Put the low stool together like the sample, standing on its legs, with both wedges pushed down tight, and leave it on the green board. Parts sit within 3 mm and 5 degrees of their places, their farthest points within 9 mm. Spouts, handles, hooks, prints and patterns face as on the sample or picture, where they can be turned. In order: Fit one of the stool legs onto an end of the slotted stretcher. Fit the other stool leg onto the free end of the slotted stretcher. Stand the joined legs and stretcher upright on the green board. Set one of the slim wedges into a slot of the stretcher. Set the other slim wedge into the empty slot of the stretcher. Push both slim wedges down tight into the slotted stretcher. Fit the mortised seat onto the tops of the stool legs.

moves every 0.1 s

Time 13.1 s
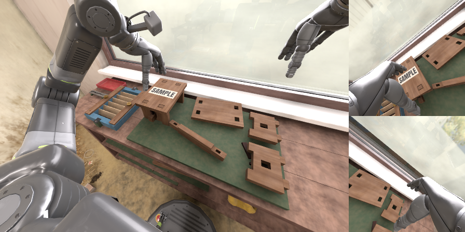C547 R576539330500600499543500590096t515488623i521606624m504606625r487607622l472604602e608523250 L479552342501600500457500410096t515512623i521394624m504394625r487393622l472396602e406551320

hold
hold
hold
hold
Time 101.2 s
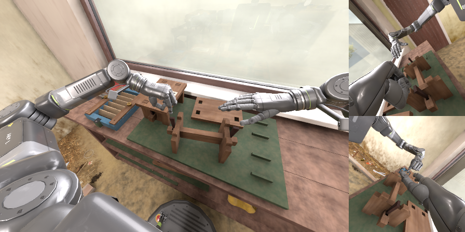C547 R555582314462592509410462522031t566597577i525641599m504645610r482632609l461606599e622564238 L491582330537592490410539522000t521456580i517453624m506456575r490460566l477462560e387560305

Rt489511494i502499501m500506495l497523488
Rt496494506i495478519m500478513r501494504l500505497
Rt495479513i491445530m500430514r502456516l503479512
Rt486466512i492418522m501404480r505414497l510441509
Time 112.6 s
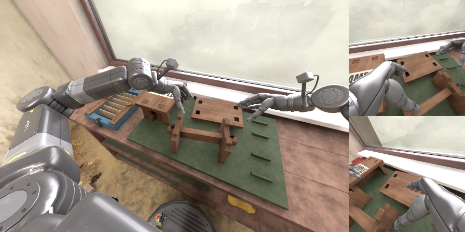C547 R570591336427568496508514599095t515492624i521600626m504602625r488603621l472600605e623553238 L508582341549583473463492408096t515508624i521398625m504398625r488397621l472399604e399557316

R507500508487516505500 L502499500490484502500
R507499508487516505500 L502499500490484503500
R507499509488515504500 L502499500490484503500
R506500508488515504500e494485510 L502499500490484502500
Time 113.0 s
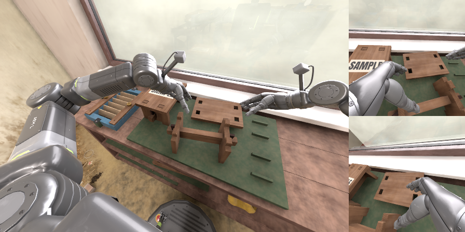C547 R573591341422562502530535589095t515492624i521600626m504602625r488603621l472600605e621549241 L509581341553580473488476404096t515508624i521398625m504398625r488397621l472399604e404556319

R507499508488516505500 L502500500490484502500
R507499508488516505500 L502499501489483502500
R507499509487516505500 L503499500489483502500
R506500509487515505500 L503499500490484502500e513494507
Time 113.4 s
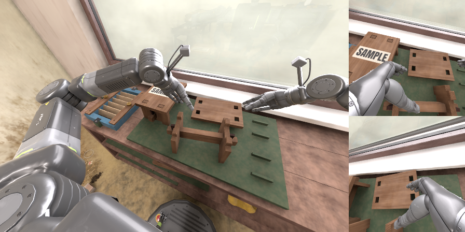C547 R575591345419557510545552573095t515492624i521600626m504602625r488603621l472600605e619543244 L510581342558578474511462408096t515508624i521398625m504398625r488397621l472399604e409555323

R506499509488515505500 L502500500490484502500
R506499508488515504500 L503500503490484502500
R507499508488516504500 L505502506490484503500
R506499508488516505500 L510504515490484503500
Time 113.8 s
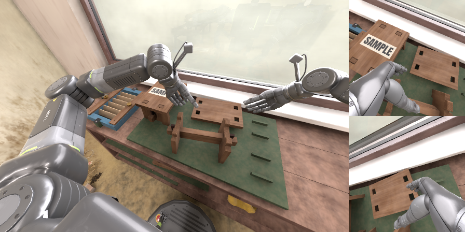C547 R578591349418554518555566551095t515492624i521600626m504602625r488603621l472600605e615541249 L512582344561576477533450420096t515508624i521398625m504398625r488397621l472399604e415553326

R506499508488516505500 L514507523490484502500
R506499508487515505500 L517510529490484502500
R506499508487515505500 L518511531490483502500
R506499508488515505500 L518511532490483502500
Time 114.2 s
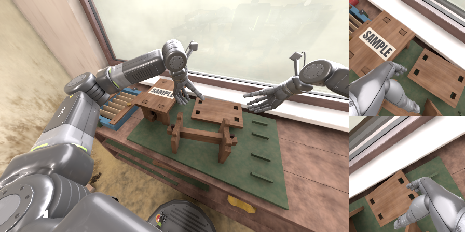C547 R581591353419552526558577525095t515492624i521600626m504602625r488603621l472600605e610539254 L518586355563575480551440438096t515508624i521398625m504398625r488397621l472399604e427554329

R506499508488516504500 L517511532491484502500e533499507
R506499508488516504500 L518510532491484502500
R505499508488515505500 L517510531491484502500
R504504507489513505500 L515514528492485502500
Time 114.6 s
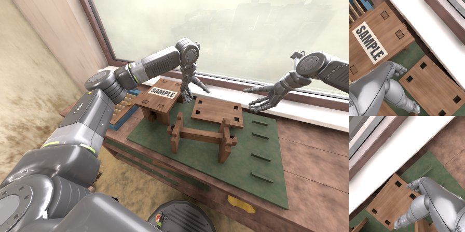C547 R583591357422552535555583498095t515492624i521600626m504602625r488603621l472600605e604539261 L526591368565574484565435460096t515508624i521398625m504398625r488397621l472399604e442554332

R504509505491511503500 L510517523493488501500
R502511503495507502500 L505516515496492500500
R501509501498503501500 L501512507499496500500
R499506499e496502504 L499506501
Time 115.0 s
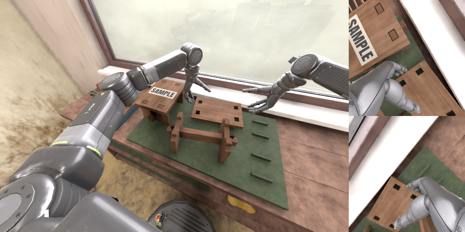C547 R584595359424553539551585485095t515492624i521600626m504602625r488603621l472600605e600542265 L529597375566574486569433473096t515508624i521398625m504398625r488397621l472399604e449556332

hold
L499499499500500500500
hold
hold
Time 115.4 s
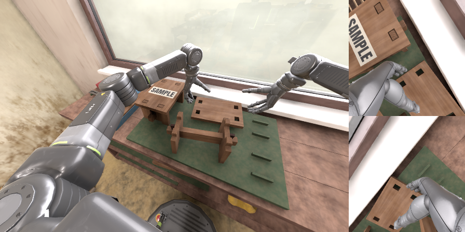C547 R584596359424553539551585485095t515492624i521600626m504602625r488603621l472600605e600541265 L528598376566574487570433473096t515508624i521398625m504398625r488397621l472399604e449556332

hold
L500498499
R500498499
L499497499
R499498498
hold
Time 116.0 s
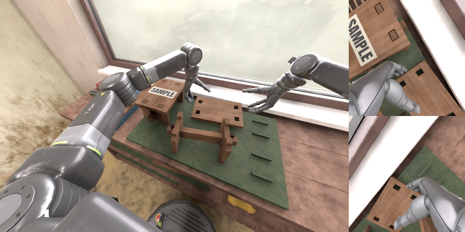C547 R584596359424553539551585485095t515492624i521600626m504602625r488603621l472600604e600541265 L528597376566574487570433473096t515508624i521398625m504398625r488397621l472399604e449556332

L500499499
hold
R500504499 L500505499
R499514500 L499515500
R498523500 L500524500e500509499
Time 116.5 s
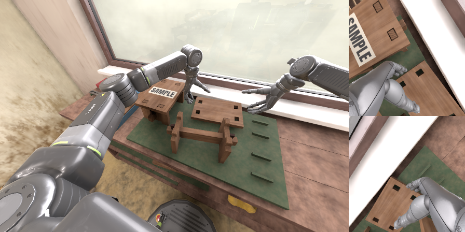C547 R584598359424553539551585485095t515492624i521600626m504602625r488603621l472600605e600542265 L528600376566574487570433473096t515508624i521398625m504398625r488397621l472399604e449557332

R498527501 L501528499
R496523500 L503523498
R493515501 L505515497
R491506501 L508506496
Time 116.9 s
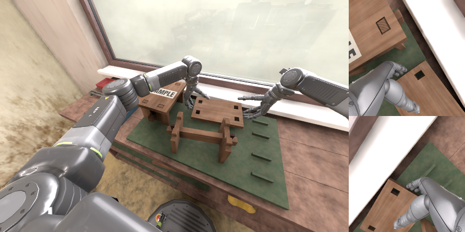C547 R583608360424553539551585485095t515492624i521600626m504602625r488603621l472600605e599547266 L529610376566574487570433473096t515508624i521398625m504398625r488397621l472399604e450561331

R491501501 L509501495
R491499501 L508499496
R490499501500500500500 L509499496m500502501
R491500501m500497501 L508500496i500504501
